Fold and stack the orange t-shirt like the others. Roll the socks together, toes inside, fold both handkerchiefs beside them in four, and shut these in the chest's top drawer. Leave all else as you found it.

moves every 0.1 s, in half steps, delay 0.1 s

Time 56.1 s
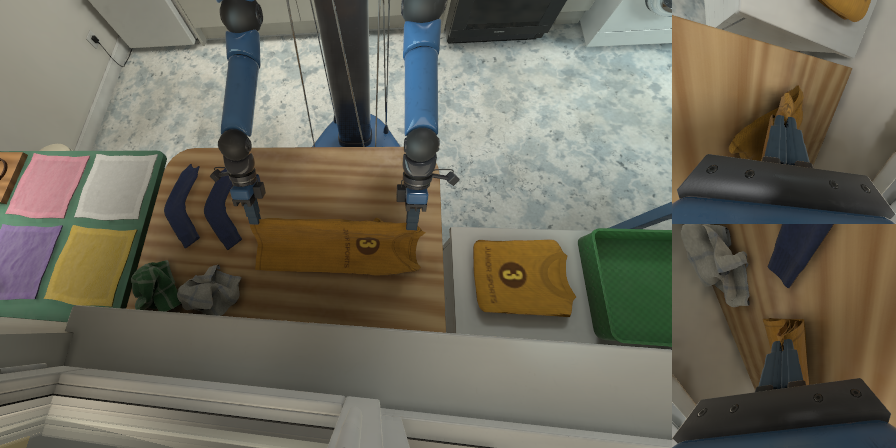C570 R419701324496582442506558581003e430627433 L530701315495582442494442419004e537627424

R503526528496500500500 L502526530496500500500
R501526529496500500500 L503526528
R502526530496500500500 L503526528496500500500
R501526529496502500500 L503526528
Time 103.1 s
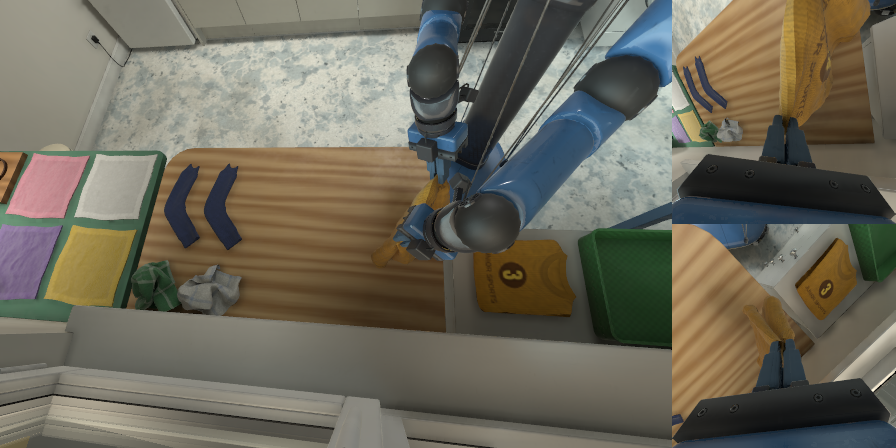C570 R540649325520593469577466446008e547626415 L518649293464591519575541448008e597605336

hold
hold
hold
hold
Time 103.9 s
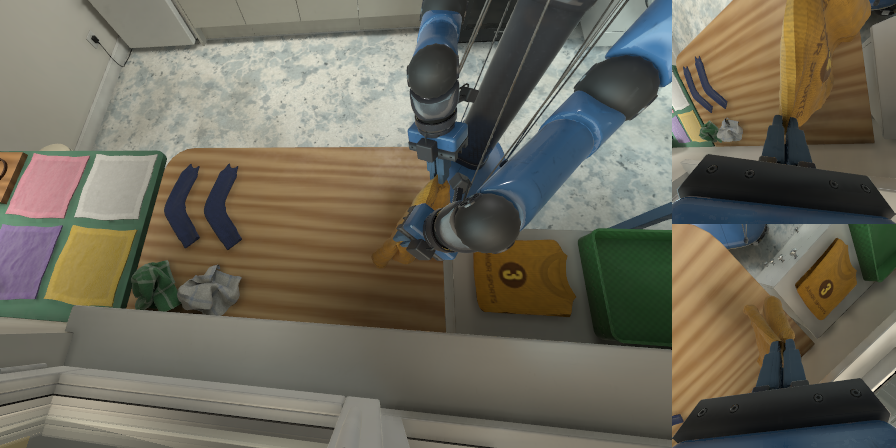C570 R540649325520593469577466446008e547626415 L518649293464591519575541447008e597605336

R529498492501494497500 L537498488498494501500
R536498491503492496500 L545498486497492499500
R543498487503492496500 L550498483497490499500
R546496485503490496500 L555498481496490500500
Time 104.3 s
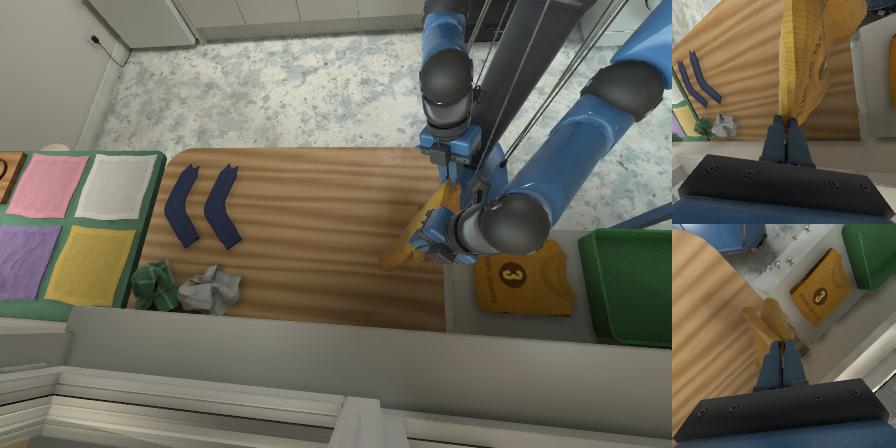C570 R547649323522593471579465449008e548625413 L527649290463592516577540450008e602609337

R549496486503490496500 L559498479496490500500
R551496485502490495500 L561498478496490500500
R553498484502490495500 L563498479496490500500
R553496484500490496500 L565498478497490499500
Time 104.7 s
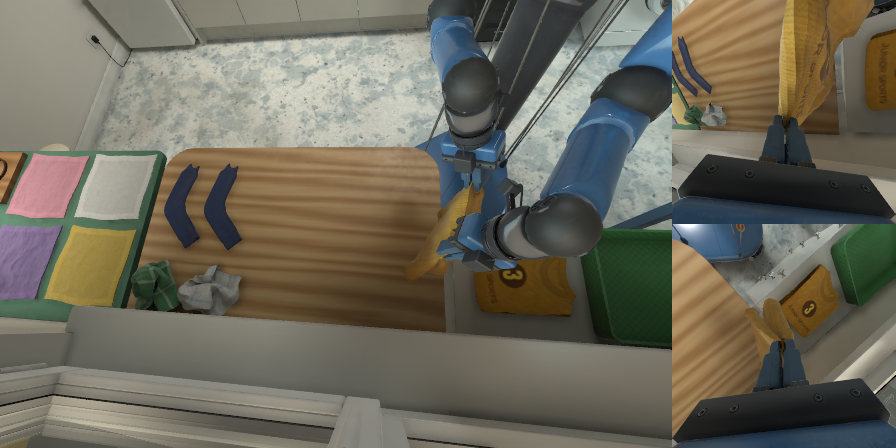C570 R558649319528593475581463455008e550624409 L540648285462592509581538455008e610614340

R553496484501488497500 L565498478497490499500
R553496484503488496500 L564498476496490500500
R553498484504490494500 L565498478496490500500
R553496484502490495500 L563498479496488500500
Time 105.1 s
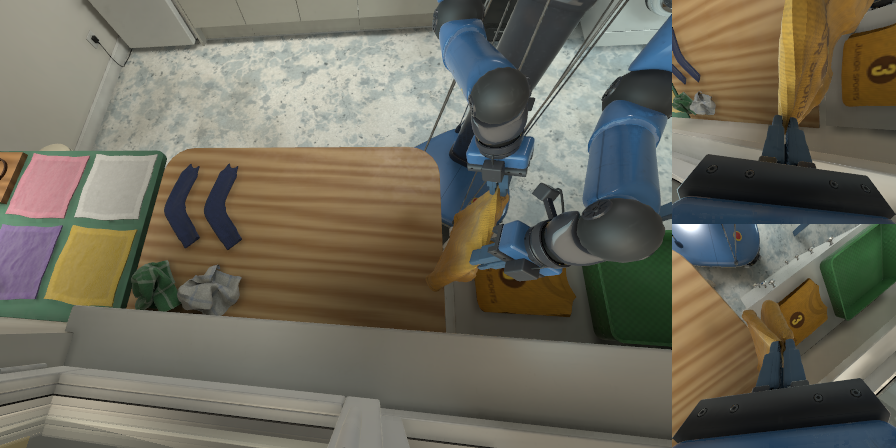C570 R570648316532592479584462461008e552622404 L554648280461592504584537461008e618618341

R553496484503490496500 L563498479496488500500
R551496485503490496500 L563498479496490500500
R552498487500490496500 L561498480497490499500
R549498486500490496500 L560500481497490499500
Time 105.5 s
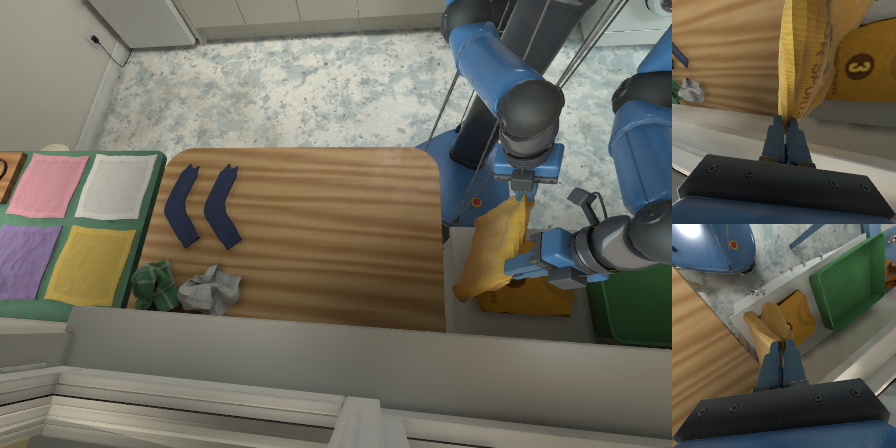C570 R581648312536592483586460467008e555620398 L568648275460592498587537467008e624621344

R548500489499492498500 L557500484500492500500
R546500490497494499500 L556500487502494499500
R545500491497494499500 L554500488502494499500
R545500491497494499500 L553500489503494501500
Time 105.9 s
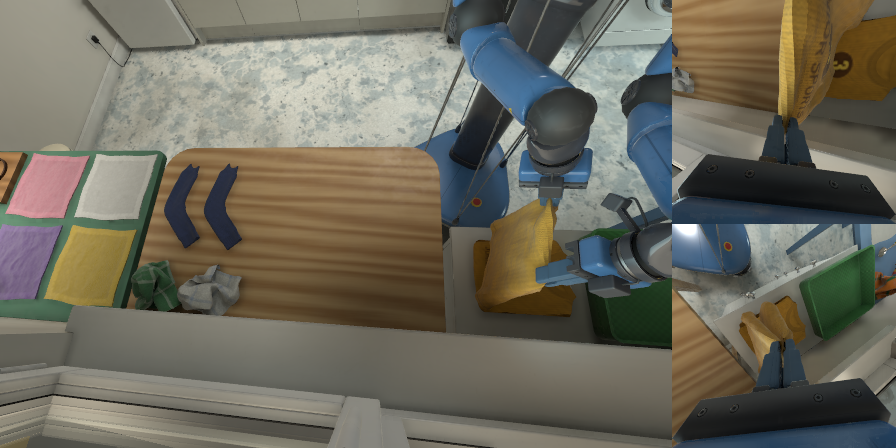C570 R592648309538591484587459472008e559618395 L581648272461592496589536472008e629622344

R543500491497494499500 L553500489503494501500
R543500491496494497500 L553500489502494499500
R543500491495494498500 L553502489504494498500
R545500491496492500500 L553502489504492498500
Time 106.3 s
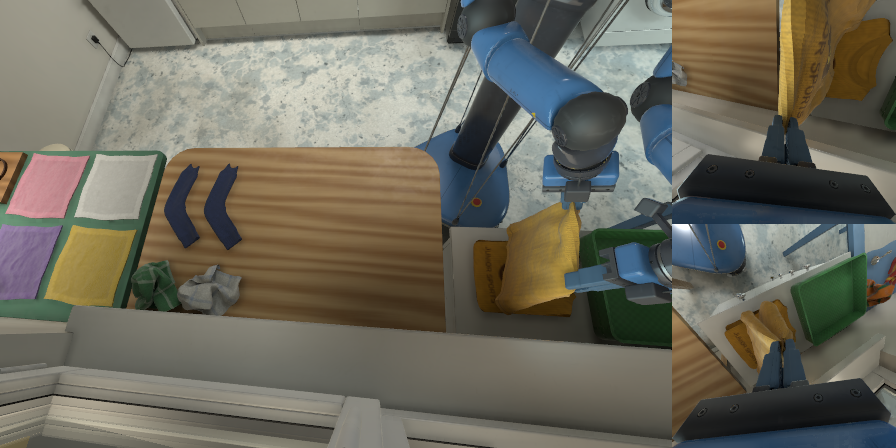C570 R601648307540590484588457477008e563616392 L592648269461592496590537477008e633622344

R545500491497492499500 L552500487502492499500
R545502491497494499500 L553500489502494499500
R543500491497494499500 L553502489503494501500
R543500491496494500500 L553502489503494501500
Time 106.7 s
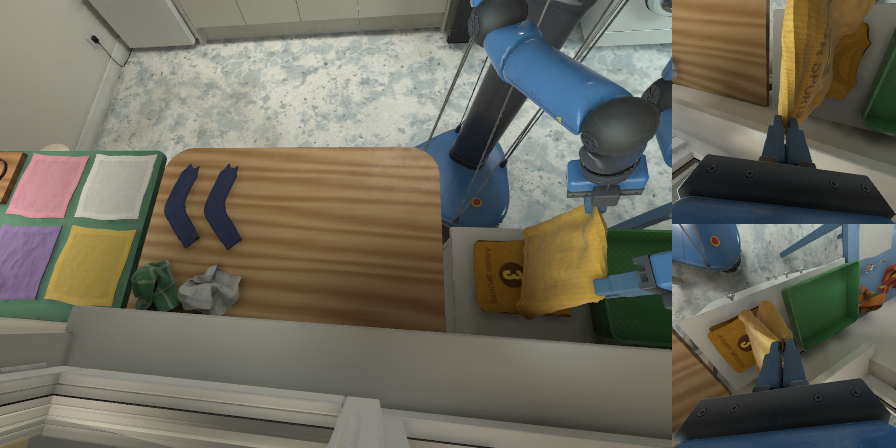C570 R611649305541590484589457483008e567613390 L604649266462592496591537482008e637622343

R543500491496494500500 L553500489502494499500
R543500491497494499500 L553500489504494498500
R541500492497494499500 L551502490504494498500
R538500492497494499500 L546502490502494499500
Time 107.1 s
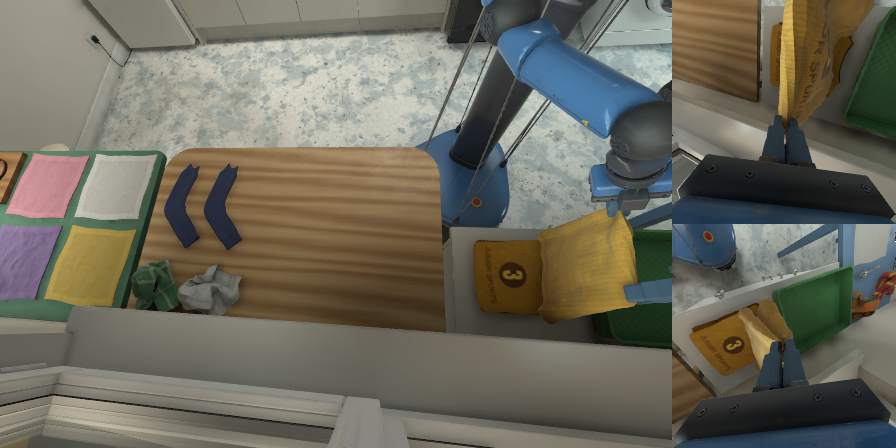C570 R621649303541590484589457488008e571611387 L615649263462592496592538487008e640622341

R535502493497494499500 L542500490502494499500
R530500493497494499500 L537500492502494499500
R525500496497496499500 L530500493
R519498497 L524500494500498500500
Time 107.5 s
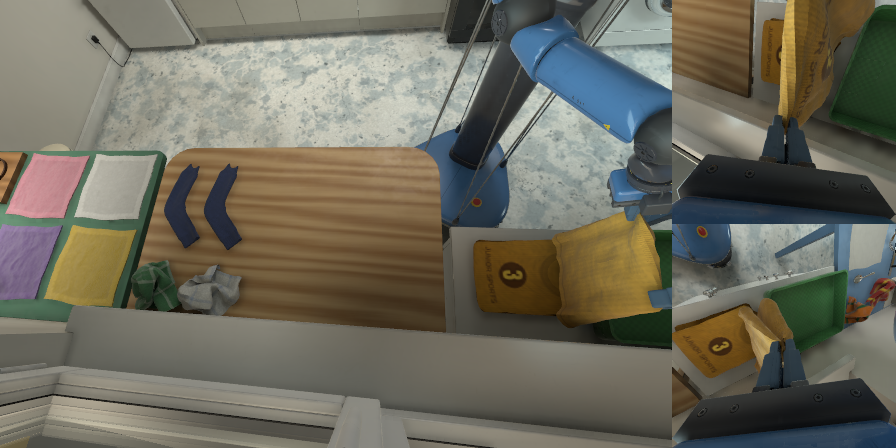C570 R628649301542589484590456492007e575608384 L624649261462592496592537492008e644621340

R511498499 L513498498
hold
hold
hold
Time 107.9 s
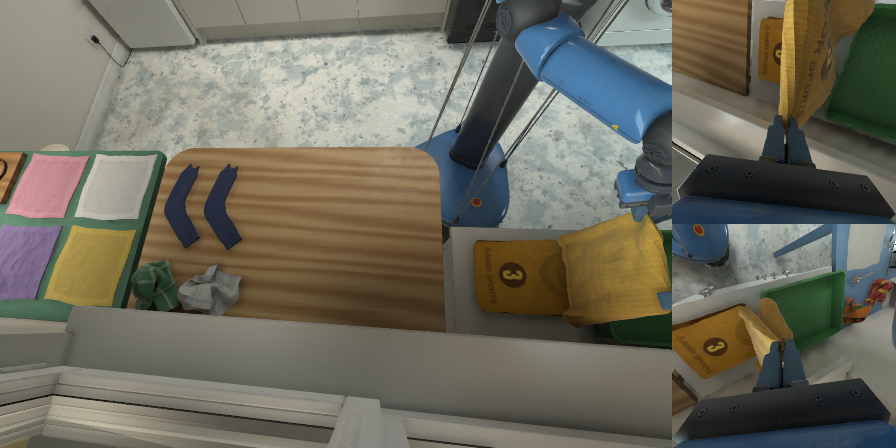C570 R630649300543589484590456493007e576607384 L627649261462592496592537492008e645620339

hold
hold
hold
hold
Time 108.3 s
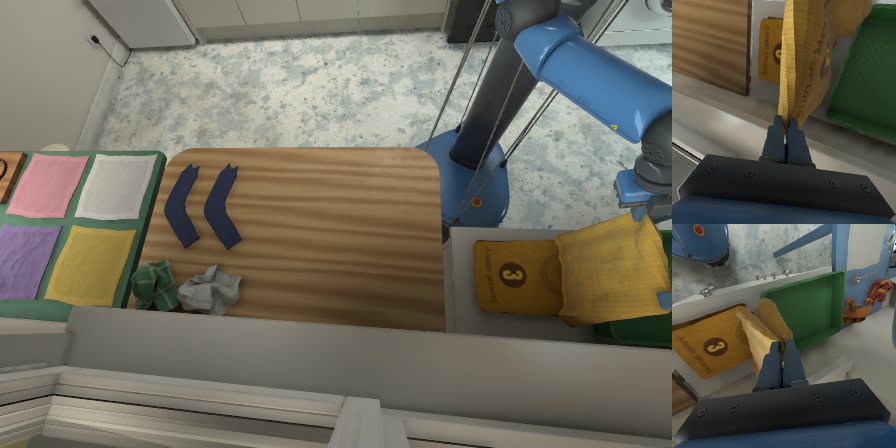C570 R630649300543589484589456493007e576607384 L627649261462592496592537492008e645620339

hold
hold
hold
hold
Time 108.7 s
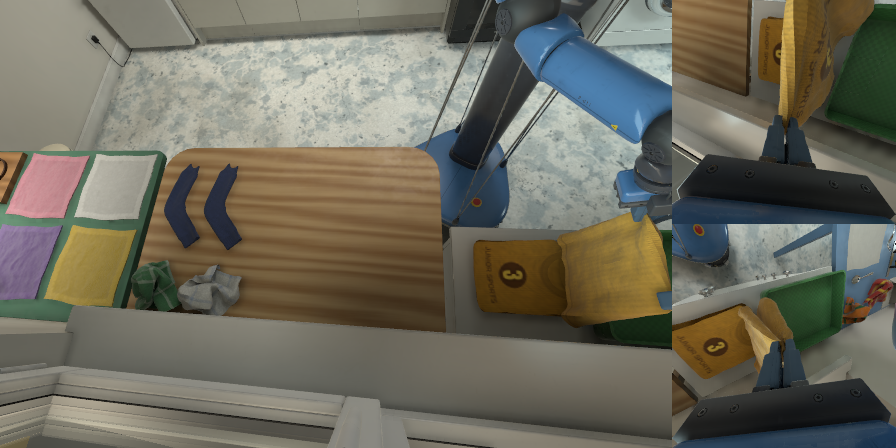C570 R630649300543589484589456493007e576607384 L627649261462592496592537492008e645621339

hold
hold
hold
hold
R500504500 L502504499
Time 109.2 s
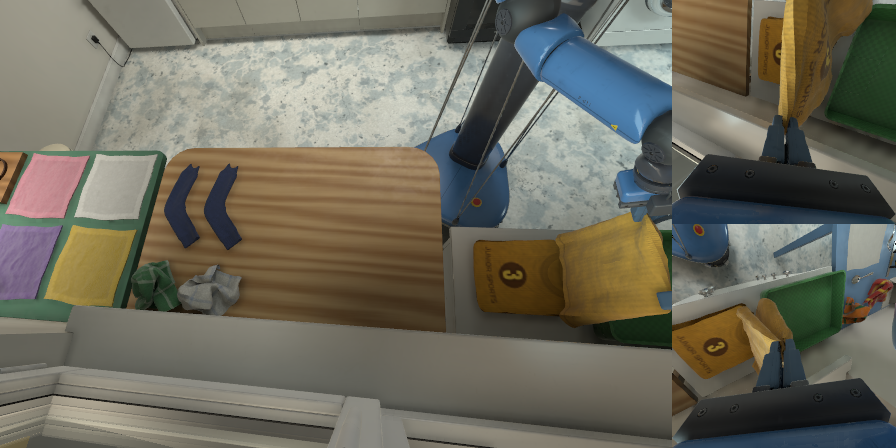C570 R630649300543589484589456493007e576607384 L627649261462592496592537492008e645621339

R502508499 L502508499
R504512500 L502512499
R504516500 L504516498
R504520498 L506520499
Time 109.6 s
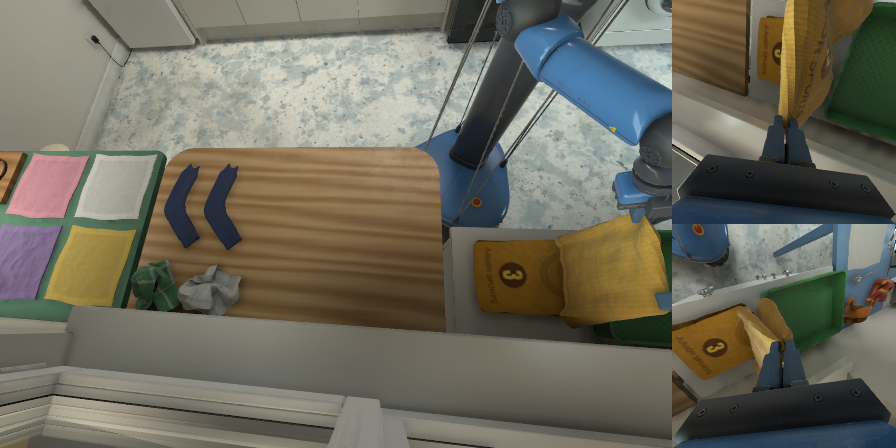C570 R630651300543589484589456493007e576607384 L627651260462592496592537492008e645621339

R504522498 L506522499
R502522499 L502524499
R497522499 L497522499502500499500
R491520500 L490520498502500495500
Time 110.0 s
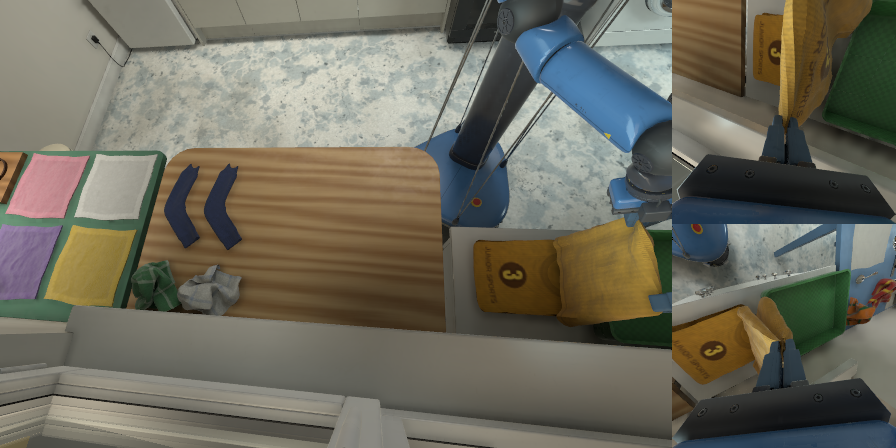C570 R631656300543589484590456493007e576606383 L628656260462592496592537492008e645621340

R482518500 L482516500499500489500
R476516501 L476516501498500487500
R472514503501498497500 L471514501497500486500
R471512504 L471512504499500485500
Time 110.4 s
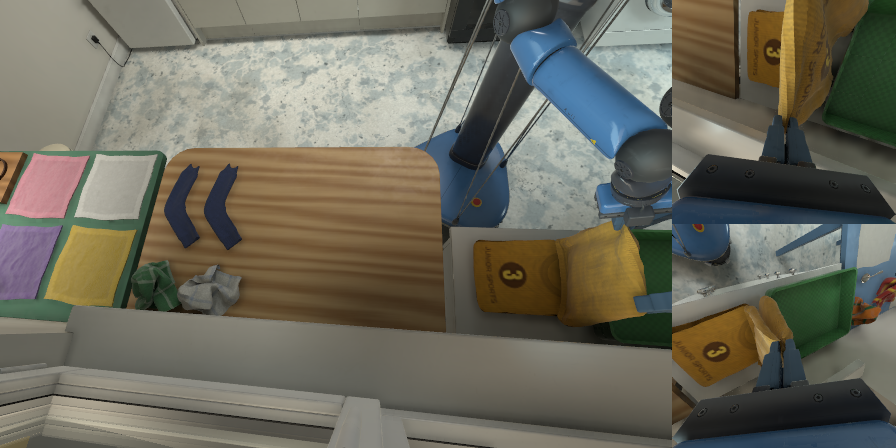C570 R628660300543589484589456493007e575607384 L625660260468595496595532492008e643621341

R470512502499500498500 L471512504500500487500
R471514504 L471514501498498487500
R470516502499500498500 L471516501498500487500
R471516501 L471516504500500487500
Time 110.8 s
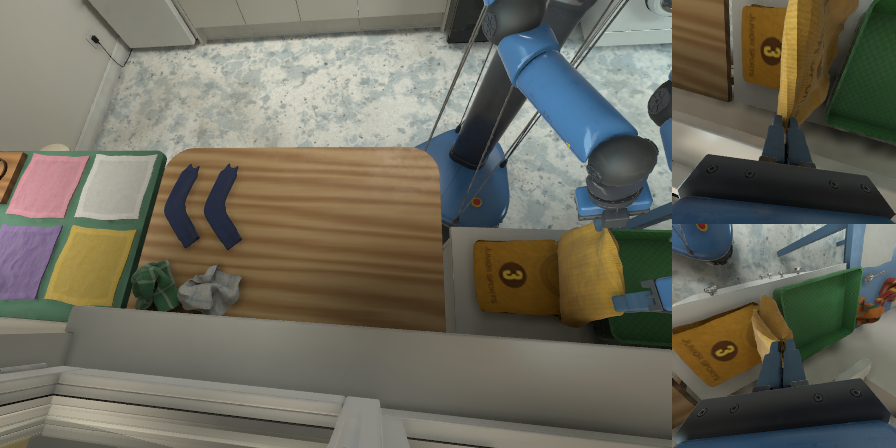C570 R621663300544588484589454493007e571610386 L618663260479598495597521493008e639622342

R472518503 L472516503498500487500
R472518503501500497500 L474518502499500489500
R474518502 L474520502499500489500
R474520502 L474520502498500487500
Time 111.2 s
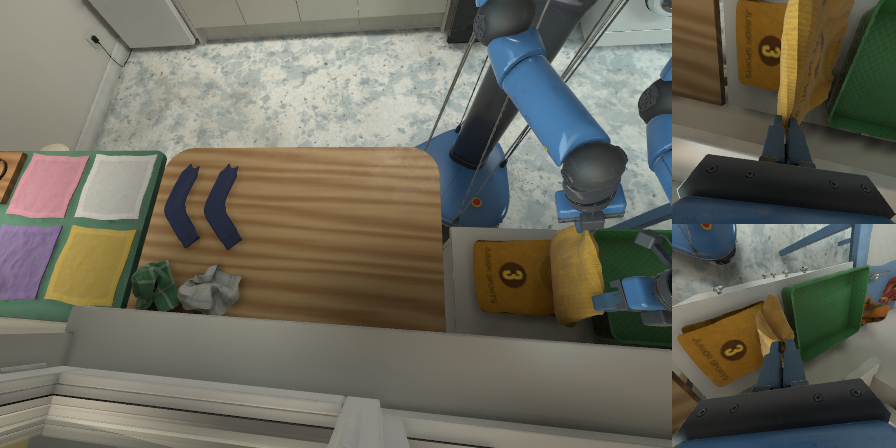C570 R615667301545588484588453493007e568611387 L612667261488599494599512492008e635622342

R475522504 L474520502498500487500
R475522504499500498500 L474520502499500489500
R474520502 L474520502499500489500
R474520502 L474520502498500487500
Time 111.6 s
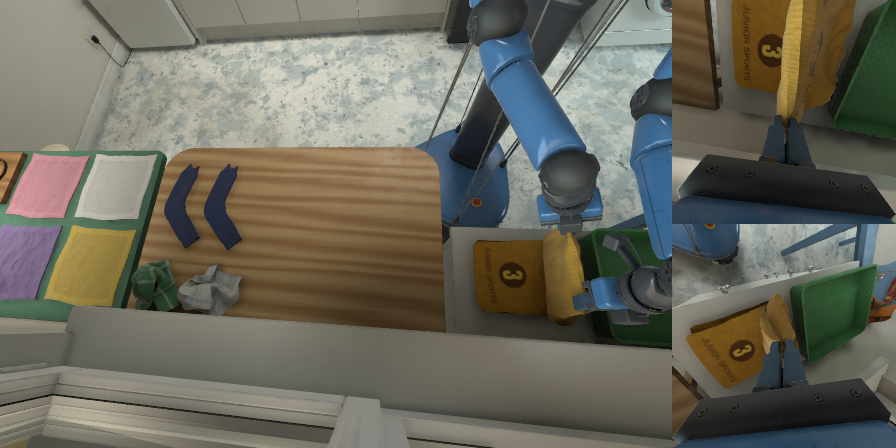C570 R609672301546587484588452493007e565613388 L606672262497600493600503492008e631621342

R474520502499500498500 L474520502498500487500
R474522502 L477520503501500488500
R477520503 L477520503499500489500
R480516501 L479516502499500489500
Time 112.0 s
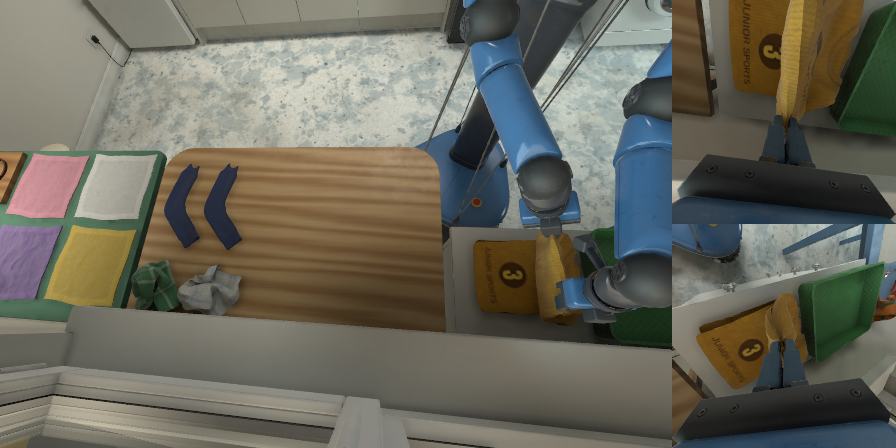C570 R604677301547587484587451493007e562614389 L601677262506600493599493492008e627620340

R483514502499500498500 L483514502500500491500
R486510503 L485510501499500494500
R490508503 L489508501
R496504500
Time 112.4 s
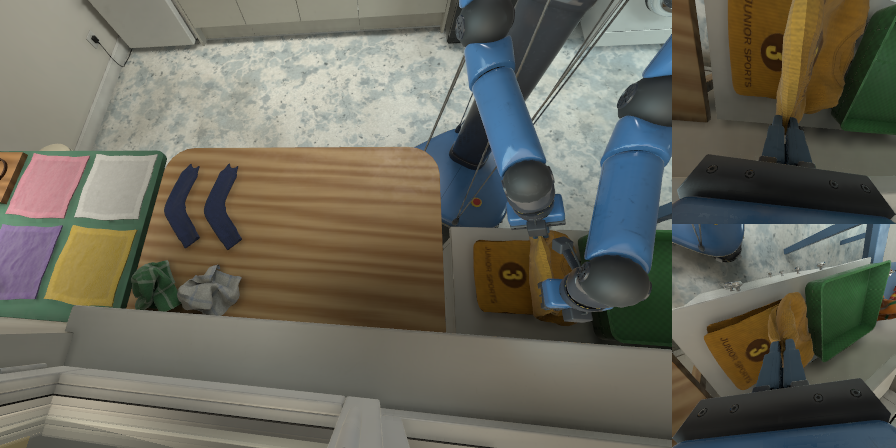C570 R600680302548586484587451493007e561614389 L597680262513599492599486492008e624618339

hold
L500498500
hold
hold
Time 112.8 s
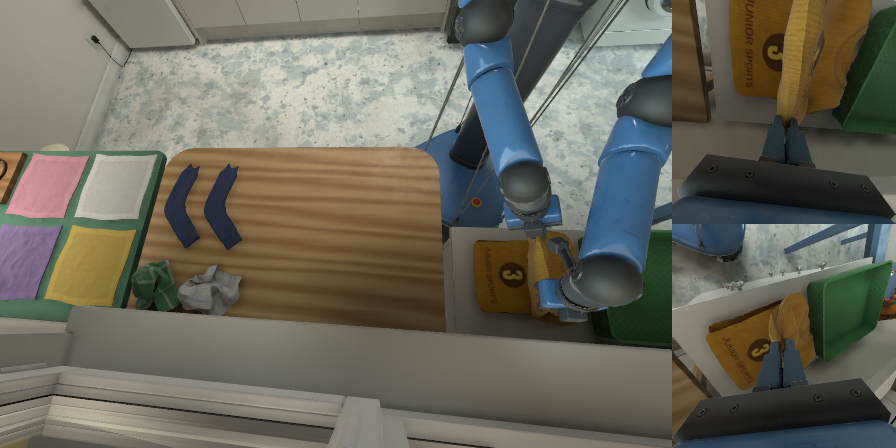C570 R599681302548586484587451493007e561614389 L596681262513599492599486492008e623618339

hold
hold
R500498500 L502498499
hold
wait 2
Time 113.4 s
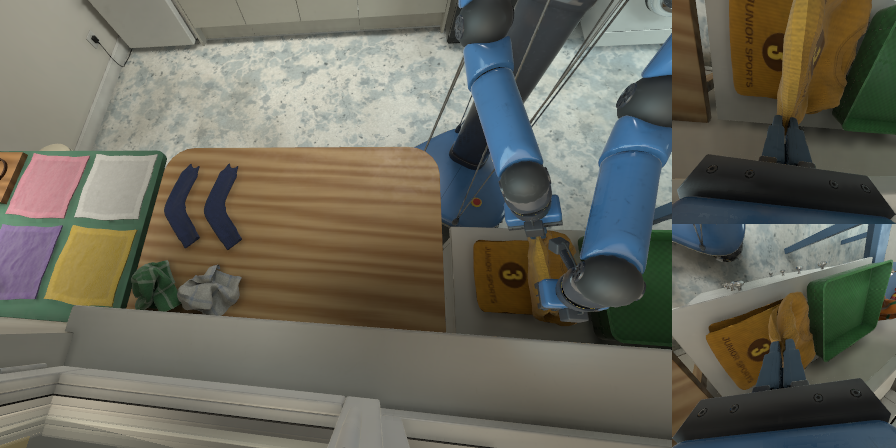C570 R599681302548586484587451493007e561614389 L596681262513599492599486492008e623618339

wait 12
R500498500
Re500512500 Le500512500
Re499524503 Le500522500
R501498502e500530504 Le500526500
Re499530503 L500496500e499528498
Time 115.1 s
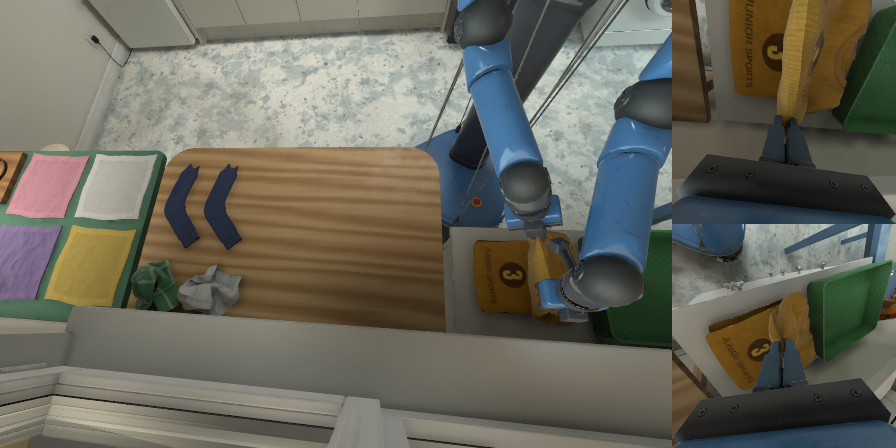C570 R599681302548586484587451493007e560616389 L596681262513599492599486492008e623620339

Re499534503 Le499532498
Re499538503 Le498534496
Re500538500 Le498534496
Re500538500 Le497536495
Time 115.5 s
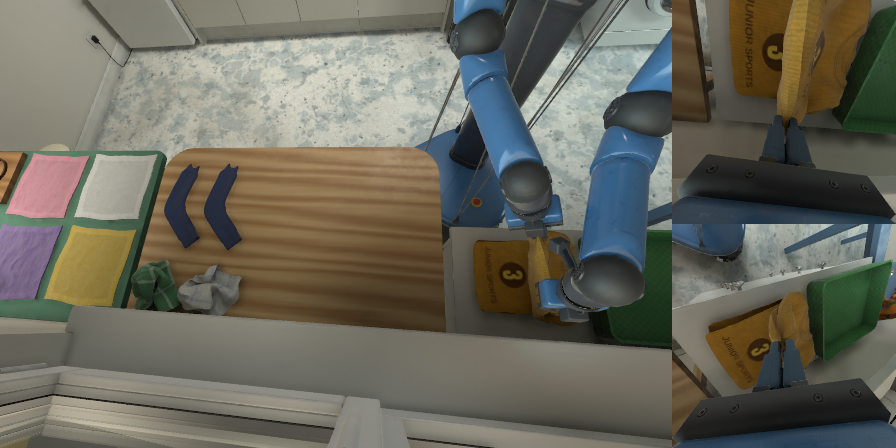C570 R599680302548586483587451493007e560624390 L596681262513599492599486492008e623627339

Re499538498 Le497536495
Re499538498 Le497536495
Re500536496 Le496534493
Re500536496 Le496534493
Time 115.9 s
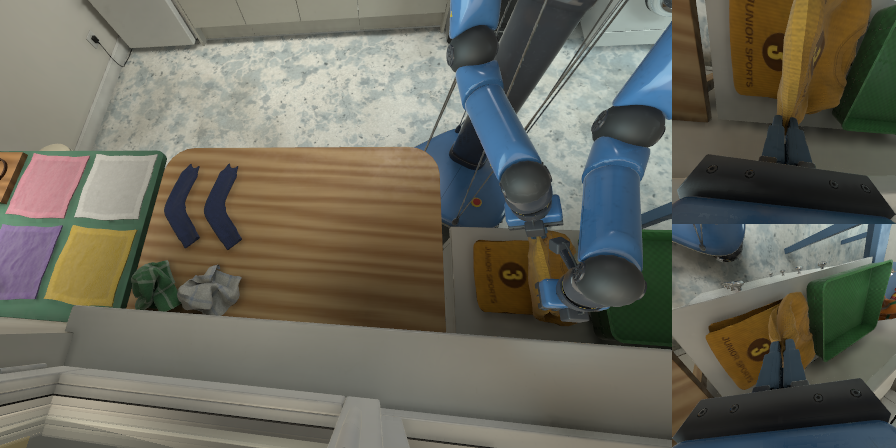C570 R599680302548586484587451493007e560632391 L596681262513599492599486492008e623635338

Re500536496 Le495534491
Re501536493 L500500500e495534491
R500500500e501536493 Le495534489
R500500500502500499500e500536491 Le495534489
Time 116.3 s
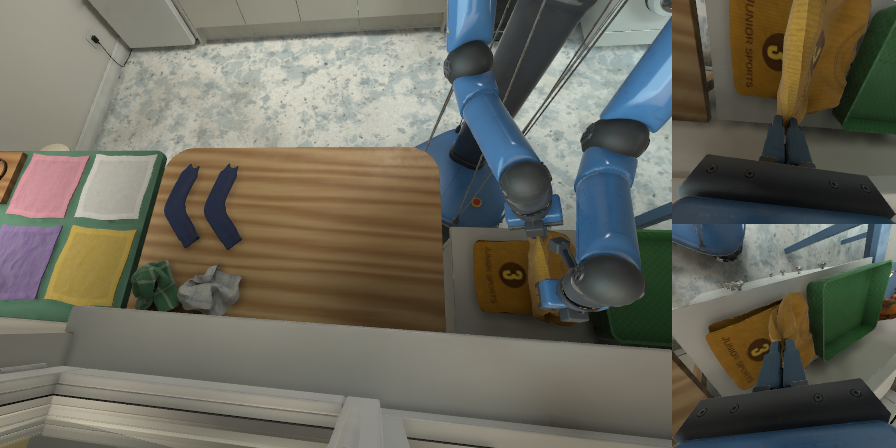C570 R599680302548586484587451493007e560641390 L596681262513599492599486492008e622643337

Re501528493 Le495526491
Re500520496 Le496518493
L500500500
R501502502e500508500 L500504500e499508498
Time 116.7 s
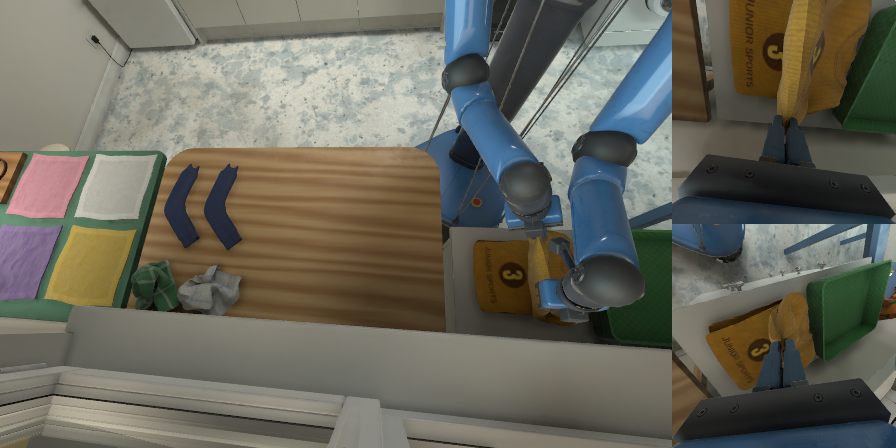C570 R599680302548586484587451493007e561647388 L596681262513599492599486492008e621649335

hold
hold
hold
hold
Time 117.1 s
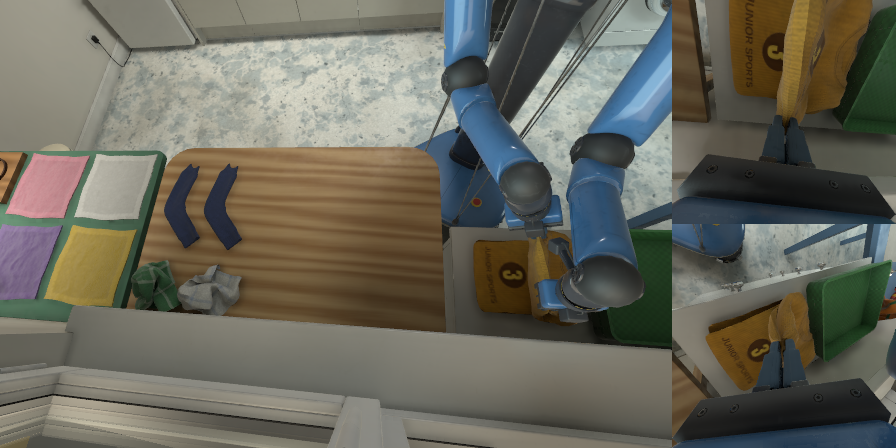C570 R599681302548586484587451493007e561648388 L596681262513599492599486492008e621650335

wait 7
R496502502 L496502502499500498500
R492506502 L494506501
R489510501 L489510501500500496500
R487514500 L485512501499500494500
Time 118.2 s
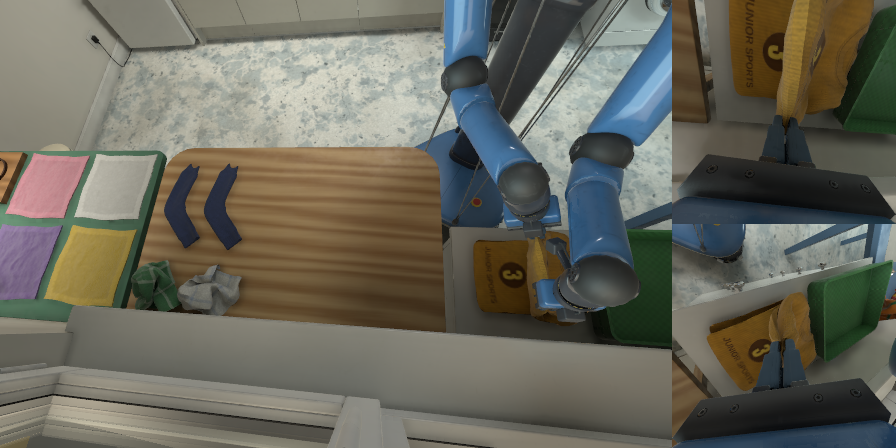C570 R598681302548586484587451493007e560648389 L595682262514599492599485492008e621650335

R483516502499500498500 L483516502499500494500
R480518501 L481518503500500491500
R479520502 L479520502500500491500
R479520502 L479520502498500492500
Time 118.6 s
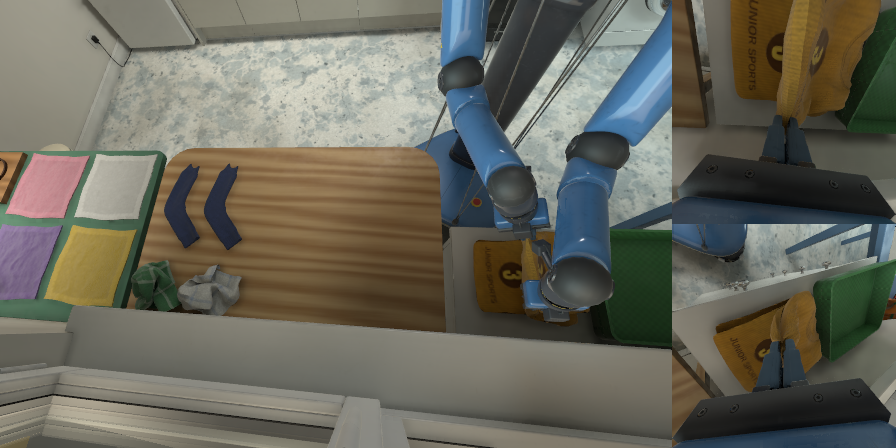C570 R595685302549586484586450493007e559649390 L592685263520598492598480493008e618649335

R479520502 L480520501498500492500
R479522502499498498500 L479518502498500492500
R479522502 L479520502500500491500
R479520502 L479520502500502491500
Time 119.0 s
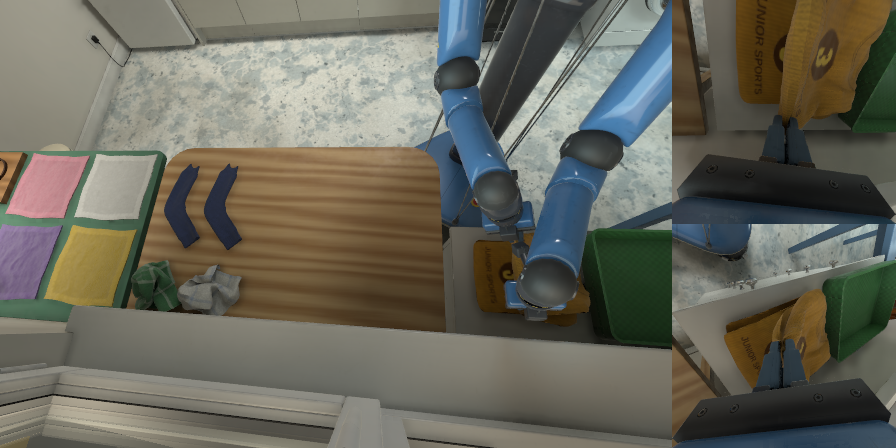C570 R590690302549586484586449494007e557650391 L587690263526596491596473493008e614648335

R481520503 L480520501498500492500
R480520501 L479520502499500494500
R480520501499500498500 L481520503501500493500
R481522503 L483520502500500491500
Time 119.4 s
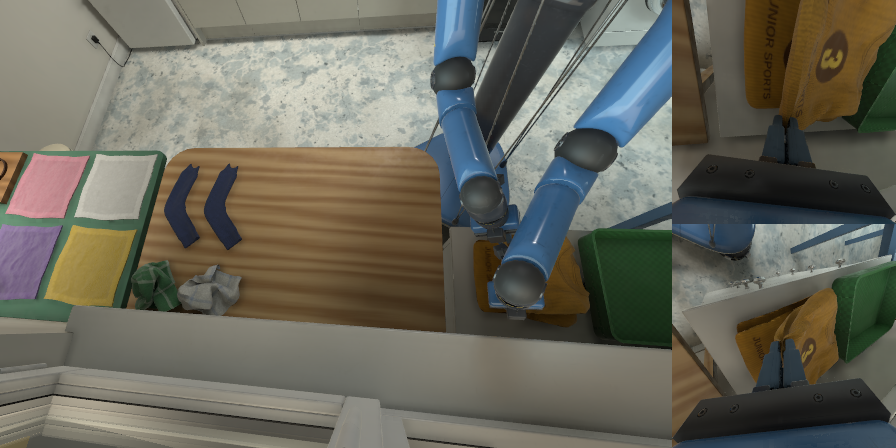C570 R586694303550585484586449494007e555650392 L583695263532594490594467493008e610645334

R483524502 L483522502497500490500
R483524502 L483524502497500490500
R485524501499500498500 L483524502500500491500
R485524501 L487524500500500491500
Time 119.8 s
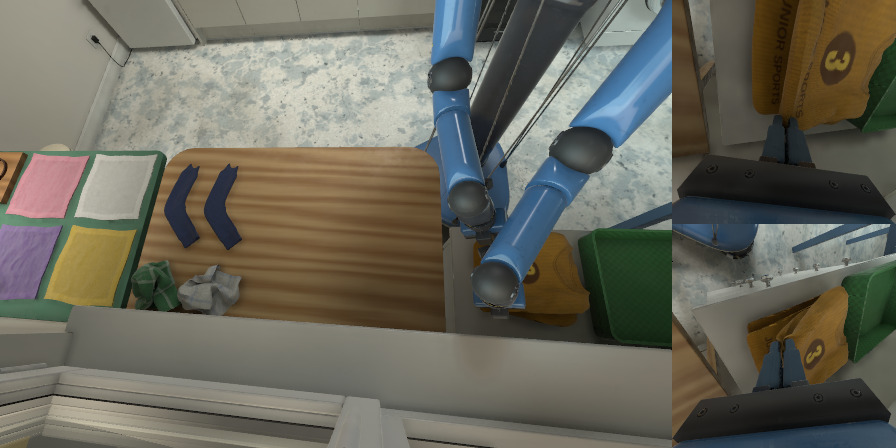C570 R582700303550585484585448494007e553651393 L579700264539592490592460493008e606642332

R485524501 L487522500500500491500
R486522503 L486522503500500491500
R487520502499500498500 L487520502498502492500
R489518501 L489516501498502492500
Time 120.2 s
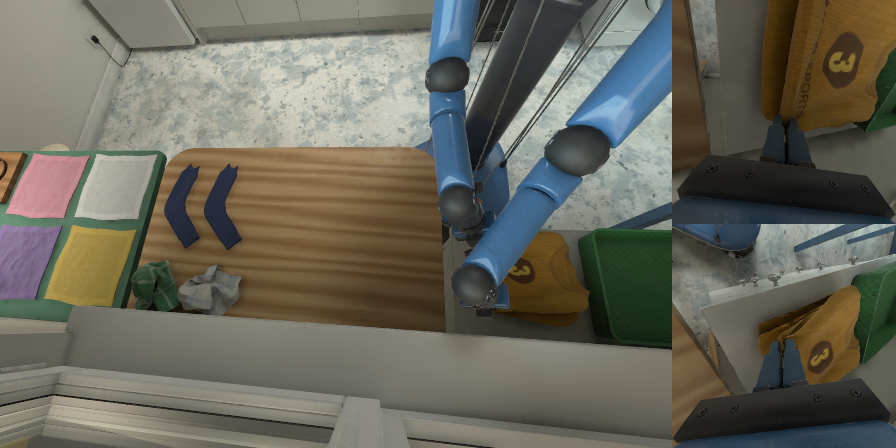C570 R578705303551584484585448494007e552651393 L576705264545588490588454493008e600637329

R492514502 L491512500
R496508500 L493510499501500497500
R498504501
hold
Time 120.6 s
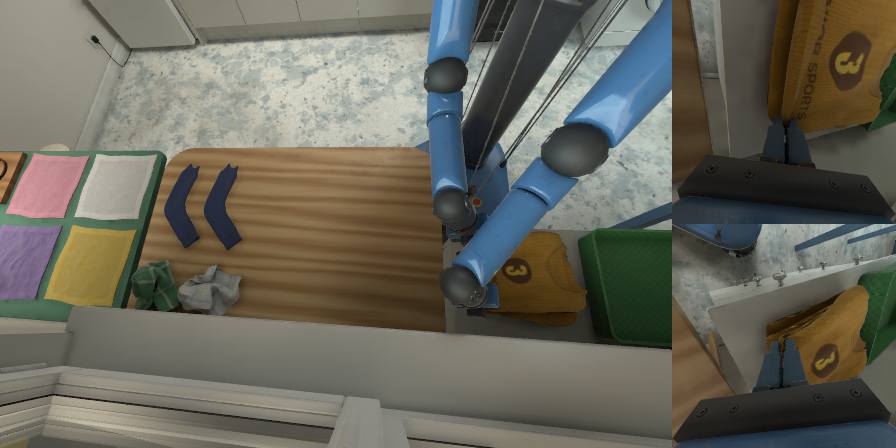C570 R577708303552584483584447494007e551651393 L574708264549586489586450493008e595631326

hold
hold
hold
R500500500502500499500
hold
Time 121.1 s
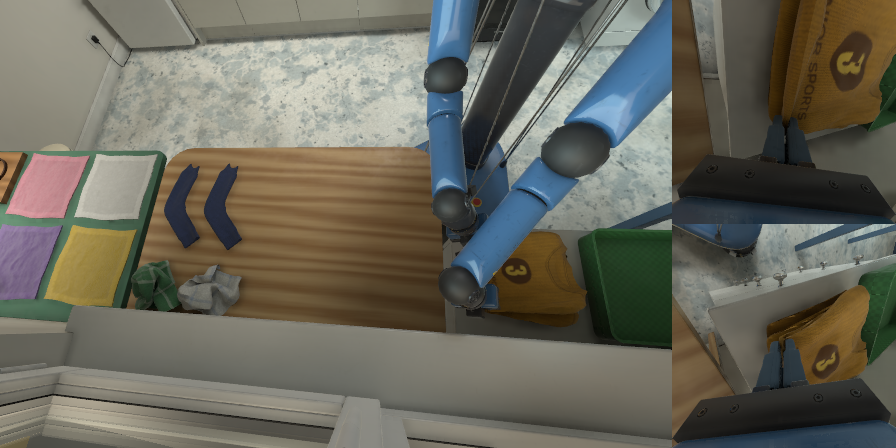C570 R577708304552584483585447494007e551651393 L574708264549586489586450493008e595630326

hold
hold
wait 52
R500498500500500500518 L500500500500500500518
hold
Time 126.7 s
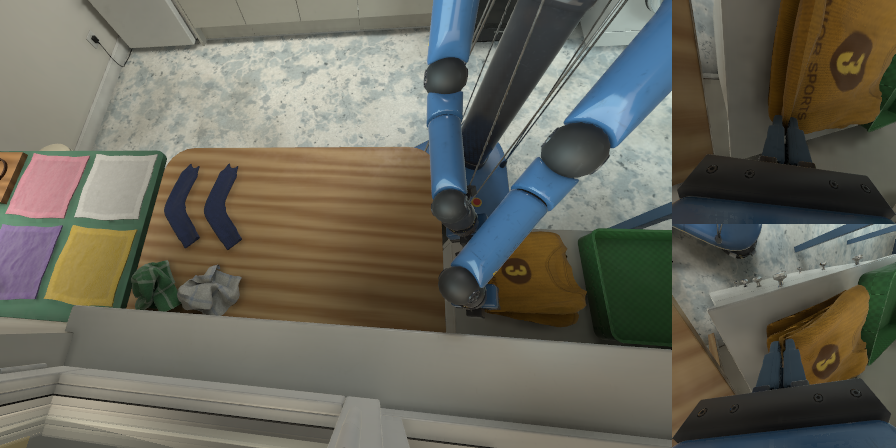C570 R577708303552584484584447494007e551651392 L574708264549586489586450493008e595630326

hold
hold
hold
hold
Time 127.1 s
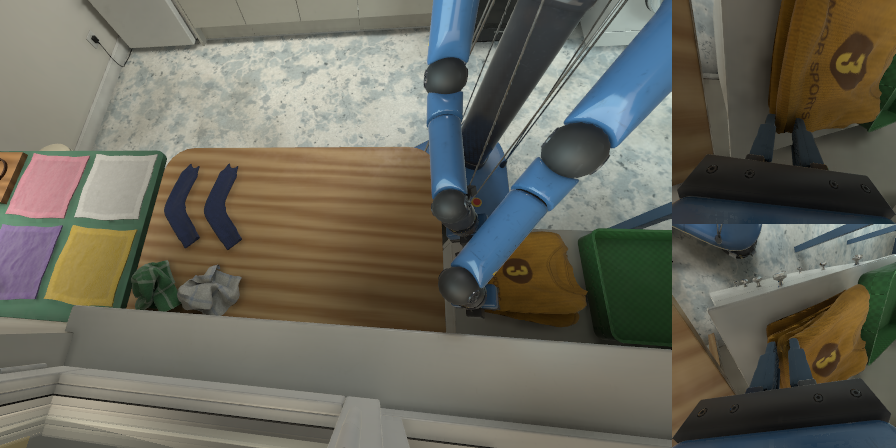C570 R577708303552584484584447494025e551651392 L574709264549586489586450493026e595630326

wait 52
R496496502 L496494502
R492490502 L495490503
R490486503499500503500 L490486503
R488482504 L488482504499500503500
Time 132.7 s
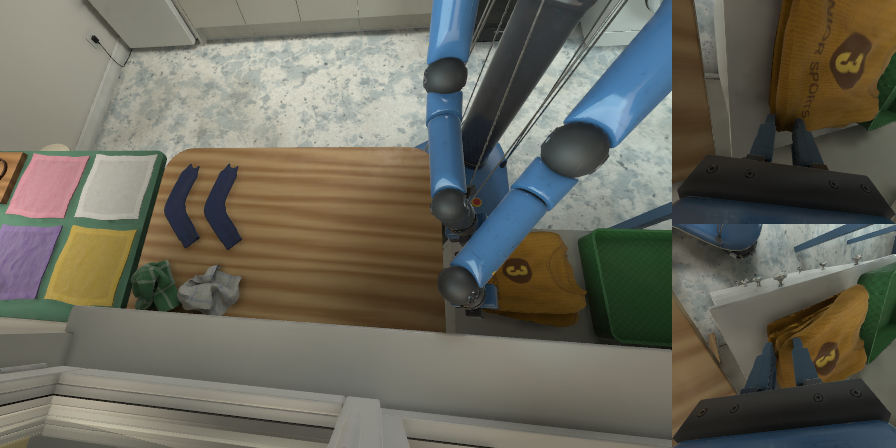C570 R576707303552584484584447494025e551651393 L573707264549586489586450493026e595630326

R485478506501500502500 L486476503
R482474505502500504500 L487474505501500502500
R485474506500500504500 L487472505501500502500
R487474509500500504504 L495474507500500504504
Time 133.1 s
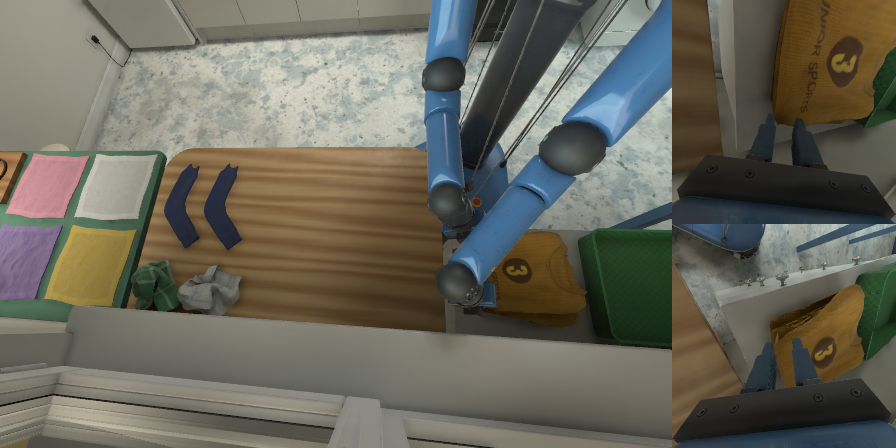C570 R573703305550585484586449494025e550651394 L570703265548587489587451493026e595632328

R491480514500504504500 L508480512502504513500
R497484515498508505508 L523486513503508519508
R506490520499510507500 L535490516503510523500
R508492520497512508510 L543492518502510526511
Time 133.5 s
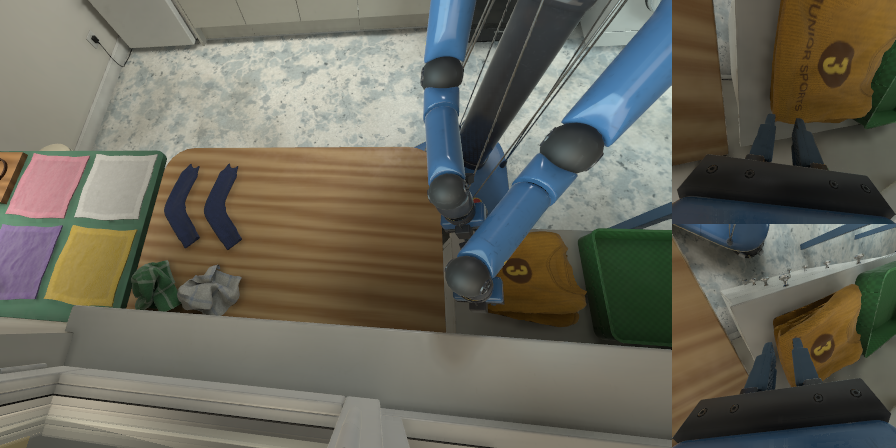C570 R570698307546587482587452491028e550653397 L571698267540591489591459489027e601640333

R509494522497512508500 L544494520502512526500
R507494523499510507504 L544492520503512523504
R506494521499510507500 L543492518503510523500
R508496520499512507500 L540494517504510525500
